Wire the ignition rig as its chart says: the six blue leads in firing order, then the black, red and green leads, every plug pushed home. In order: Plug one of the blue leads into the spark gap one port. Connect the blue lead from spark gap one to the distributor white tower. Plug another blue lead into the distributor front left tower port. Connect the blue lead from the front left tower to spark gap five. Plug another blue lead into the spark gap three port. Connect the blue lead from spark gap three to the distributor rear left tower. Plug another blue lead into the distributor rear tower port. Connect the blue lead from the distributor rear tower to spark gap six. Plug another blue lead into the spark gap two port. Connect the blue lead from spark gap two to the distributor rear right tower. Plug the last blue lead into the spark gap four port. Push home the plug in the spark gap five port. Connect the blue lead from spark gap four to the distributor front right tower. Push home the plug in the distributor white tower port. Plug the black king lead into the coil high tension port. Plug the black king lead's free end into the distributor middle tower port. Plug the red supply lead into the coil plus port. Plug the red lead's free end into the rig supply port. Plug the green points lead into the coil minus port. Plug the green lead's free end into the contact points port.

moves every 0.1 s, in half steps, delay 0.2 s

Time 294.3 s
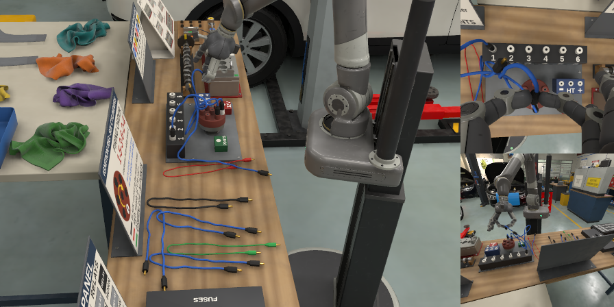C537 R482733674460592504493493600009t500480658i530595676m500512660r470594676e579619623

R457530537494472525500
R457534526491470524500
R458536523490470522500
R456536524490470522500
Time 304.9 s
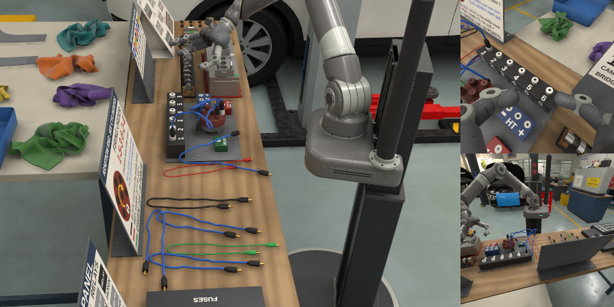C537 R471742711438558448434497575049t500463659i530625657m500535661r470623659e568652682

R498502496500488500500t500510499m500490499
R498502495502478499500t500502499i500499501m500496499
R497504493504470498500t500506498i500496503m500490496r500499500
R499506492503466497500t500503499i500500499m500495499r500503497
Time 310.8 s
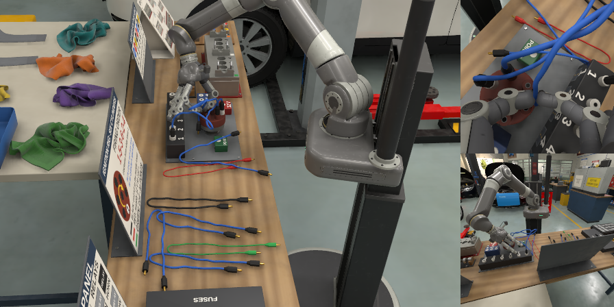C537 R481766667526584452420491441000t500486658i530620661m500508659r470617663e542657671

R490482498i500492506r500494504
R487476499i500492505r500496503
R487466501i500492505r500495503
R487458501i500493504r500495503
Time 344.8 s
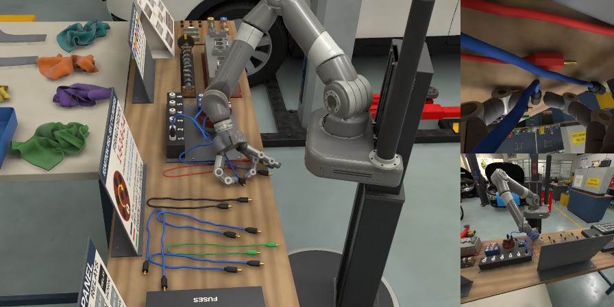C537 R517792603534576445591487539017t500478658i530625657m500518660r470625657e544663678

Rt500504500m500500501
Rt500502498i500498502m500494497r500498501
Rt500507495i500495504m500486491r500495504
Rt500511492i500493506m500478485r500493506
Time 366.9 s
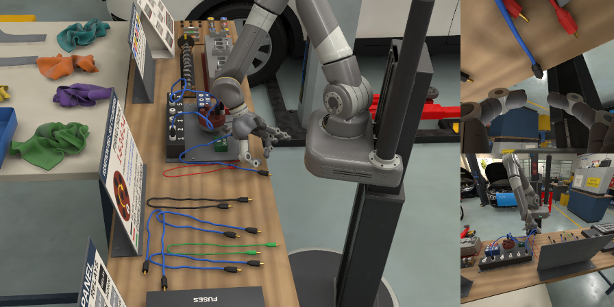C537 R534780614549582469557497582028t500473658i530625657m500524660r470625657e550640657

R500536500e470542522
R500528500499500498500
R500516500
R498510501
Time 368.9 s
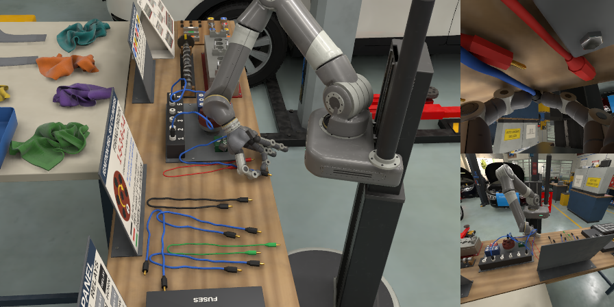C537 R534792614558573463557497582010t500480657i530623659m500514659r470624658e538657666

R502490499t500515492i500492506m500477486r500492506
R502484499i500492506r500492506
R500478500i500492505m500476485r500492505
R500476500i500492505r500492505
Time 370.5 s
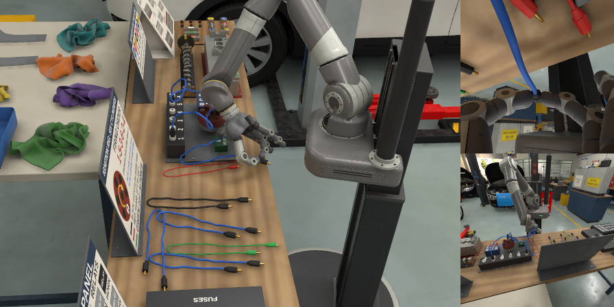C537 R532775611557575466553498585009t500482657i530594676m500514660r470598675e545645660

R513424422506476517500
R511420427506476517500e570438412
R506416436505476515500e580446414
R498420457502480514500e581458417
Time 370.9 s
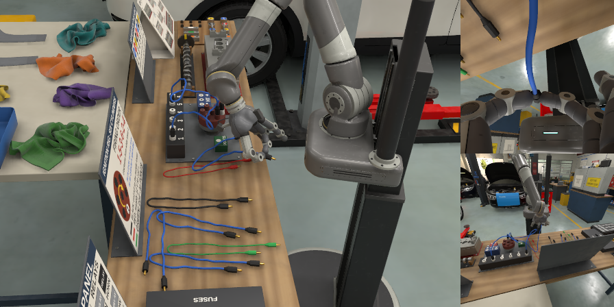C537 R534759595551584481538498593009t500482657i530594676m500514660r470598675e556630641

R492426473501482513500e578470425
R490430483500484511500e575478418
R490434487500486509500
R490436487500486509500
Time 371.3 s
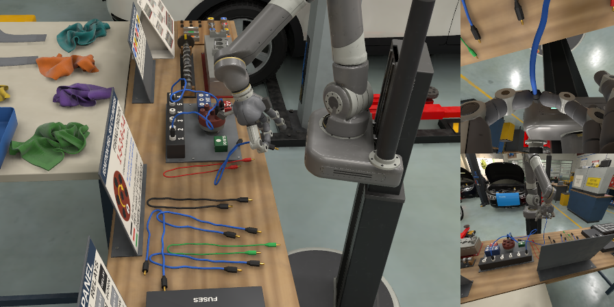C537 R533742587543590491523499597009t500482657i530594676m500514660r470598675e575620622

R490436487500486509500e562502419
R485422487499482513500e566508433
R483402486500478515500e572512437
R484398483500478515500e564514456
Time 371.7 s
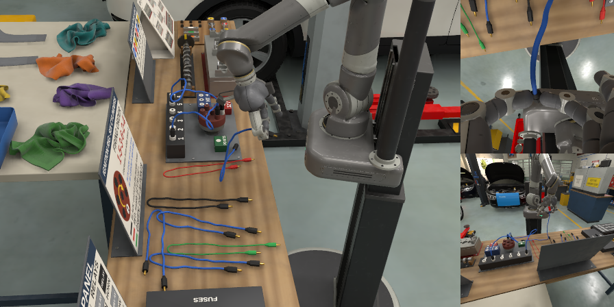C537 R531727583536593496512500599009t500482657i530594676m500514660r470598675e592618599

R484404483498478514500e546506495
R483406490498478514500e532498527
R480406494498478516500e522494540
R472416502497478517500e513494543
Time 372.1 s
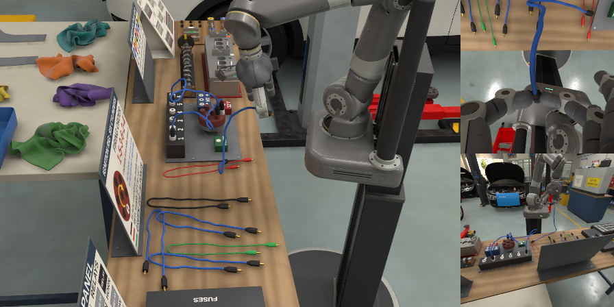C537 R528706579523597501495501600009t500482657i530594676m500514660r470598675e607621590

R458440519495476518500e500492539
R445468544494476516500e491494528
R435496566494476516500e482494519
R429514576493478519500
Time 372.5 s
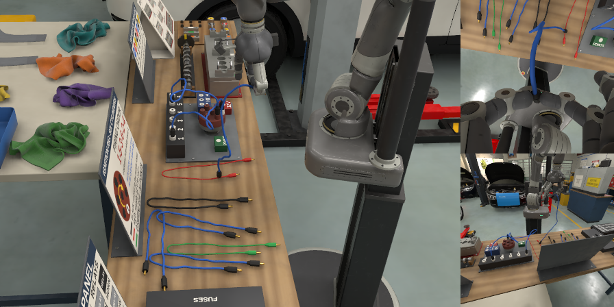C537 R520691581509600501477501597009t500482657i530594676m500514660r470598675e611620598

R428520578493478519500
R428520583493476519500
R426520584491476519500
R426522584488478518500t500514493m500475482r500499500
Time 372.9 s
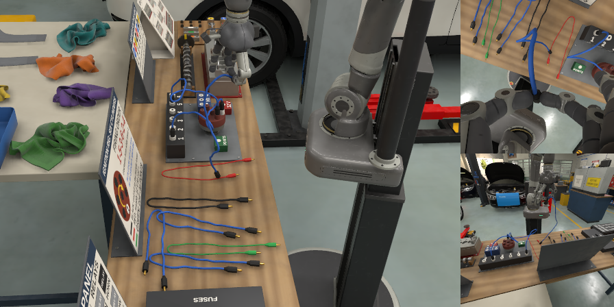C537 R505693597498600496460503591009t500482657i530594676m500514660r470598675e606619602

R426522584488478518500
R426522584490478517500
R426522584488478518500t500514492r500498501
R426522584488478516500
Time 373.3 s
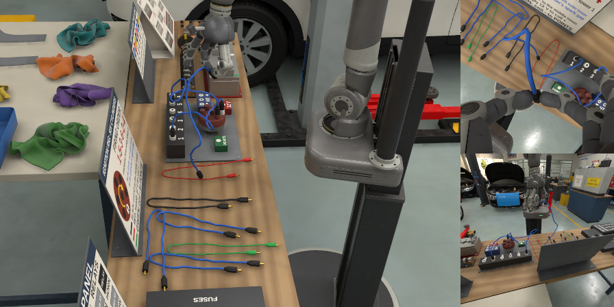C537 R488698615487598486443504582009t500482658i530594676m500514660r470597676e596617608

R426522584487478515500
R428524583487478515500
R431530581489476514500
R438536576490474511500
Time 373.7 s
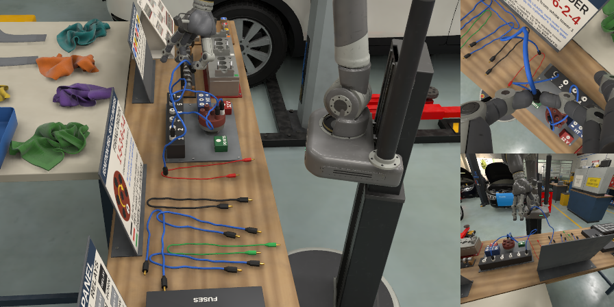C537 R472703632481595474429505570009t500482658i530594676m500514660r470595676e580619618

R445546568492472506500
R451556566495470502500
R455560562496468502500
R458560558499466503500
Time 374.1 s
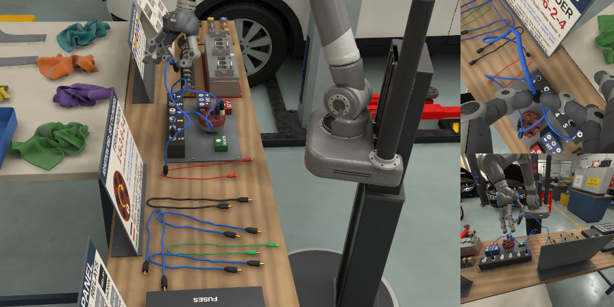C537 R459711647483591463415506553009t500482658i530594676m500514660r470595676e561625632

R459560556499468503500
R464560551496470502500
R474564545490476502500
R491566533485486505500
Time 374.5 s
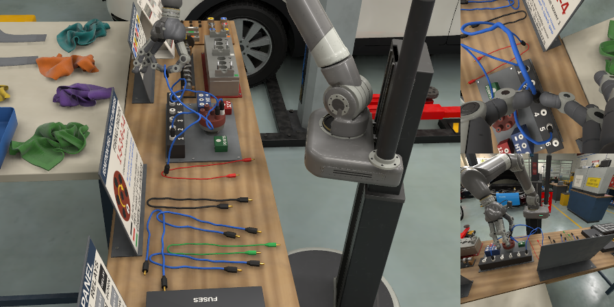C537 R450725659493590458405506529009t500482658i530594676m500514660r470595676e544638646

R510570522476496506500e494546560
R523570512472502506500
R526574510470504507500
R525572506472506506500
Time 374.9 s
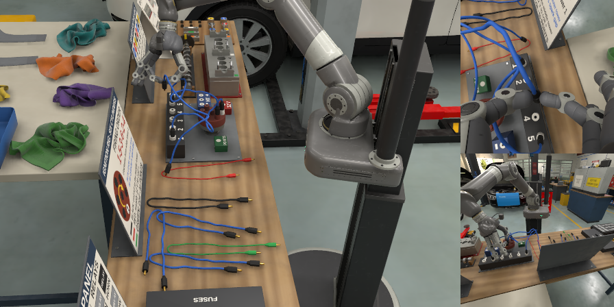C537 R449740666495583445402507519009t500482658i530594676m500514660r470595676e537652659

R520568504477506504500t500517490m500475483
R512558503486504502500
R504546500
R502534499
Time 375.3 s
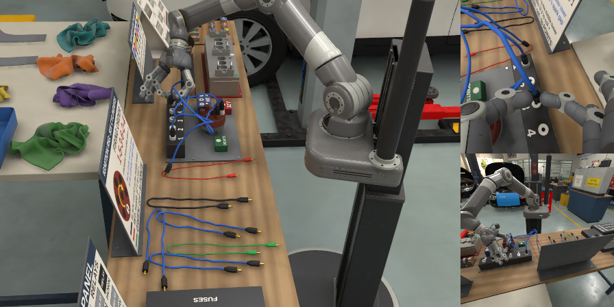C537 R454755667490571431403507521009t500482658i530594676m500514660r470595676e538660670

R502520499
R500512500
hold
hold
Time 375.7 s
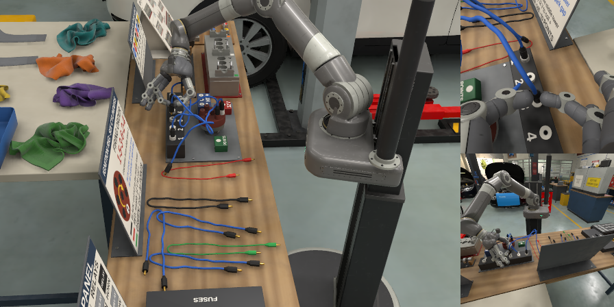C537 R454761667490570430403507522009t500482658i530594676m500514661r470595676e537665673

hold
hold
R500502500497496499500
R501504502496492495500
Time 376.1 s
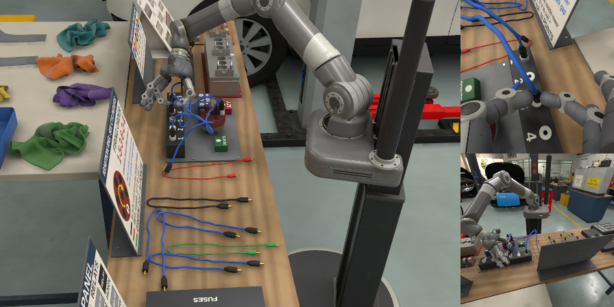C537 R454761667490571430403507522009t500482658i530594676m500514661r470595676e537665673

R501508502495490494500
R500510500495492494500
R500508500
R500504500497498499500
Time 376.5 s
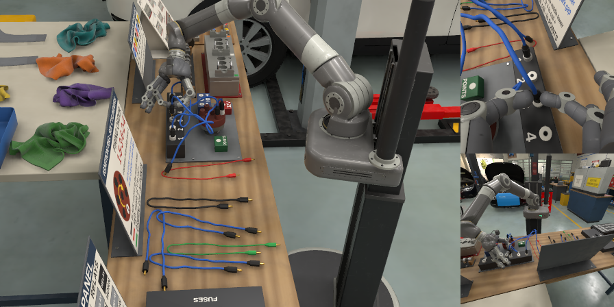C537 R454763667496569427402511516009t500482658i530594676m500514661r470595676e534669674

R500502500
hold
hold
hold
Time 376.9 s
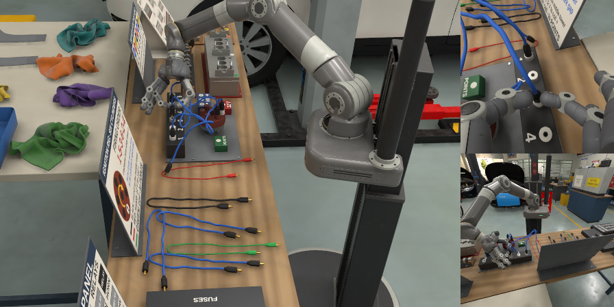C537 R454763667497568427402512515009t500482658i530594676m500514661r470595676e533671674

R500502500
R500506500
R499508498
R499510498
R500510500
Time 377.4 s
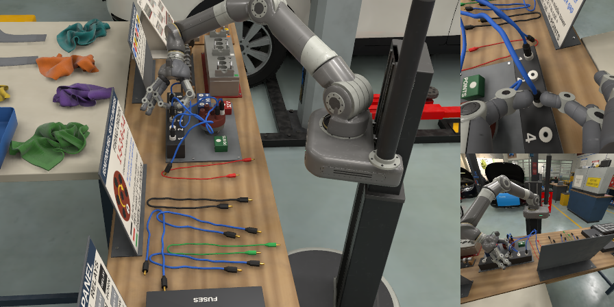C537 R454764667497568427402512515009t500482658i530594676m500514661r470595676e533672674

R500510500
R500508500
hold
hold
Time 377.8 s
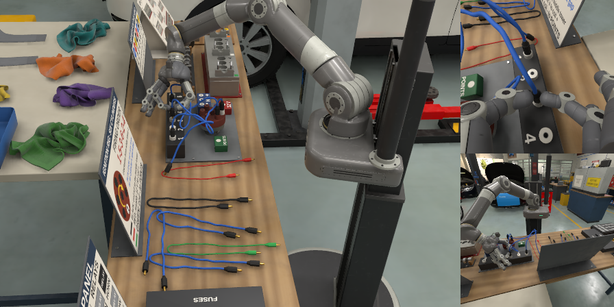C537 R454766667497568427402512515009t500482658i530594676m500514661r470595676e533672674

R499510498
R499516498
R497520499
R497520499
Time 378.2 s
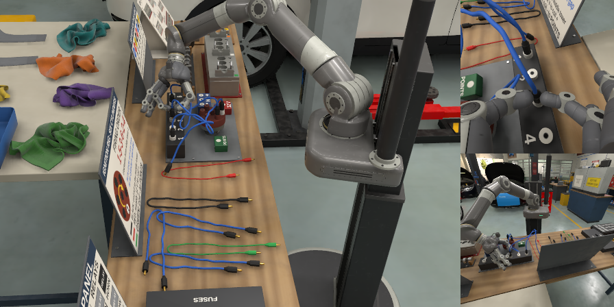C537 R454766666497568427402512515009t500482658i530594676m500514661r470595676e533672675

R499526498
R499530498
R499526498
hold
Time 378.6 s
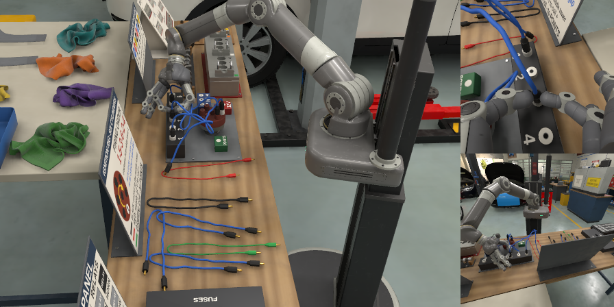C537 R454768667497568427402512516009t500482658i530594676m500514660r470595676e532673675

R499516498
R499512498
R499508498
R499504498
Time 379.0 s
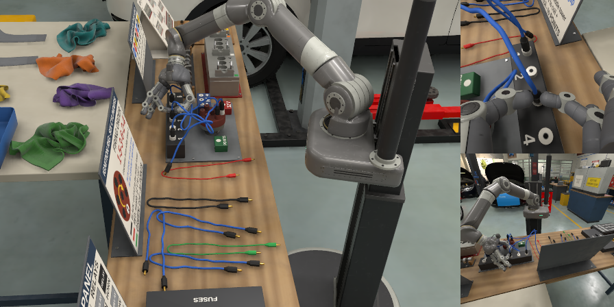C537 R454768667496568427402512516009t500482658i530594676m500514660r470595676e532674675

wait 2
Rt500513492i500503499m500477486r500502498
Rt500501498i500512494m500494494r500514492
Rt500486501i500522488m500514500r500520489
Rt500481502i500521487m500522501r500523486
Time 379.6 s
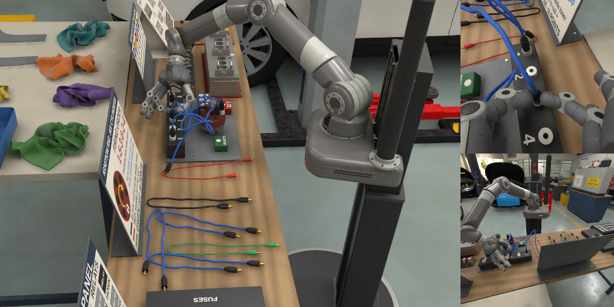C537 R454768667497568427402512515009t500482658i530594676m500514661r470595676e532674675

R499502498t500478503i500516489m500525503r500517488
Rt500482501i500512490m500514501
Rt500492500m500505500r500506495
Rt500498500
